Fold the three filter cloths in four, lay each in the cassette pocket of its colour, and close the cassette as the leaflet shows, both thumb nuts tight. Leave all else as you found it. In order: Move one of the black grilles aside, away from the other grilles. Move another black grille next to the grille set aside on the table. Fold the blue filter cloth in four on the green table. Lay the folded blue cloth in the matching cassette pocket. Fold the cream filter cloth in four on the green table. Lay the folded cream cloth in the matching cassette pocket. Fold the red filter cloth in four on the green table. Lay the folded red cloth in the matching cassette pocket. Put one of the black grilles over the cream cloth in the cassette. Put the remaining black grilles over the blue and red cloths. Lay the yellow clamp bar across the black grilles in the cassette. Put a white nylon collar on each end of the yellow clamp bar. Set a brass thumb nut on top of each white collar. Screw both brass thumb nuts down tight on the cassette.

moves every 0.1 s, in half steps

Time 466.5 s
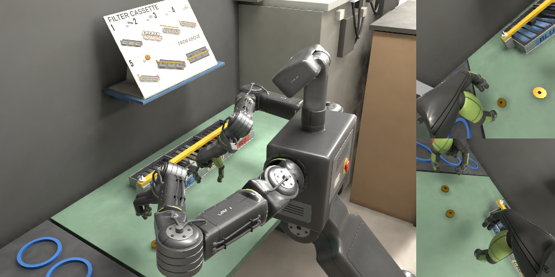C529 R494696541500600500401500511054t515512625i523581626m506582625r490540566l478539559e536655613 L453698496500600500580500440054t515487625i524419625m506418625r490460566l478461560e481645405

hold
hold
L500522504500504500500m500501500
L498548504500506500500t500499500
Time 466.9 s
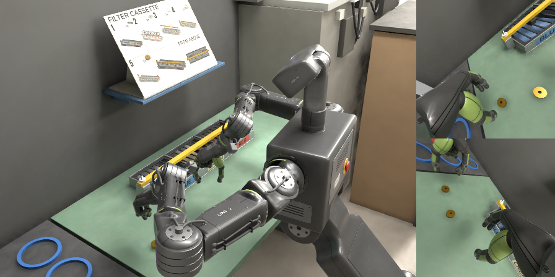C529 R494696541500600500401500511054t515512625i523581626m506582625r490540566l478539559e536655613 L453700497500600500579500439054t515487625i524419625m506419625r490460566l478461560e481646405

L496558502500508500500t500494500i500503500m500502500r500500499l501500499
L496556504500508502500t500499500i500501500m500501500r500499500l501500500e492520505
L498556504500508502500t500496500i500503500m500503500r500500499l500500499
L500554504500508500500t500501500i500501500m500501500r500500501l500500501
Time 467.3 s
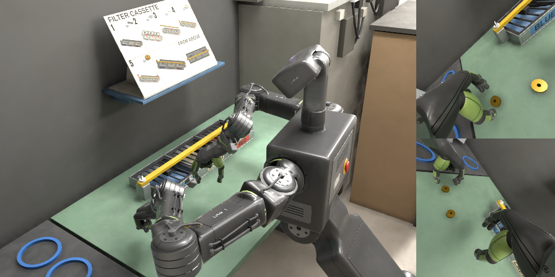C529 R494696541500600500401500511054t515512625i523581626m506582625r490540566l478539559e536655613 L451713497500600500576500435049t515485625i524421625m506420625r490460566l479461559e479649407

L500538502t500501500i500501500
L502522500i500499500
L502514500
L502514502
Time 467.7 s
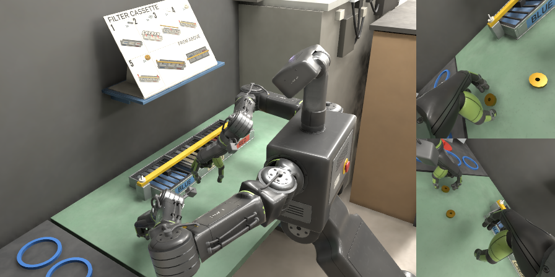C529 R494696541500600500401500511054t515512625i523581626m506582625r490540566l478539559e536655613 L451720497500600500574500433049t515485625i524421625m506421625r490460566l479461560e478651408

L502514502
L504514500
L504508500
hold
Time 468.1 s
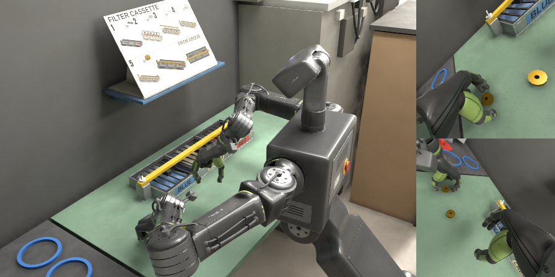C529 R494696541500600500401500511054t515512625i523581626m506582625r490540566l478539559e536655613 L451723498500600500574500433050t515485625i524421625m506421625r490460566l479461560e477651409

hold
L502494500t500495500i500505500m500505500
L502490500t500496500i500502500m500502500r500500499l500500499
Lt500496500i500504500m500504500
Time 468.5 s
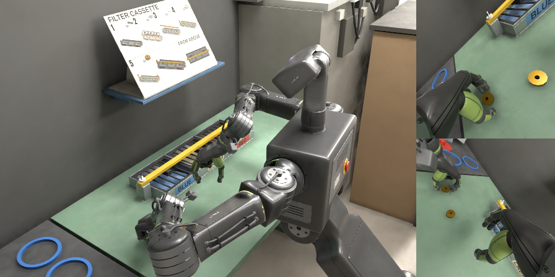C529 R494696541500600500401500511054t515512625i523581626m506582625r490540566l478539559e536655613 L451722497500600500574500433043t515482625i524423625m506424625r490460566l479461560e478651408

Lt500492500i500508500m500508500
Lt500495499i500503499m500503499
Lt500496500i500504500m500504500
Lt500496500i500505500m500505500l500500501
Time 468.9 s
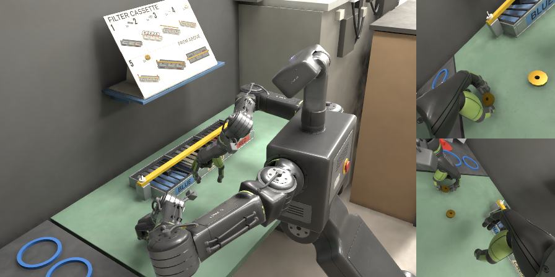C529 R494696541500600500401500511054t515512625i523581626m506582625r490540566l478539559e536655613 L451722497500600500574500433033t515476624i524429625m506429625r490460566l479461559e478651408

Li500504500m500504500
Lt500496500i500505500m500499500
Lt500496499i500501500m500501499l501500499
Lt500493498i500502499m500504499r500500497l501500497
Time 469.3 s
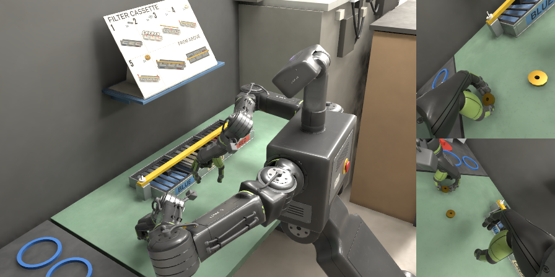C529 R494696541500600500401500511054t515512625i523581626m506582625r490540566l478539559e536655613 L451722497500600500574500433027t515474625i524433625m506431625r490460565l479461559e478651408

Lt500493498
Lt500492498i499505499m500505499r500500497l501500497
Lt500491498m500506499r500500497l501499497
hold
